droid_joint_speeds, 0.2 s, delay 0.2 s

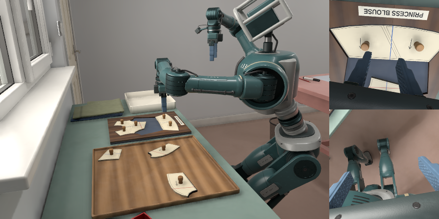R joints 145 49 -98 117 -42 103 -108, 281 -178 294, 0 0 -100, 0 -100 0, 110. L joints 96 21 -88 87 -86 94 87, 485 55 82, 1 1 -100, -35 94 0, 42. Torso joints 243. Base. Camera 90 1295 495, 29 -91 -31, -96 -29 -5

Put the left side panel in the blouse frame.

[0.00, 0.00, 0.00, 0.00, 0.00, 0.00, 0.00, 0.00, -0.03, 0.80, 0.06, 0.61, 0.04, 0.04, -0.22, 0.62, 0.000, 0.000, 0.000, 0.00]
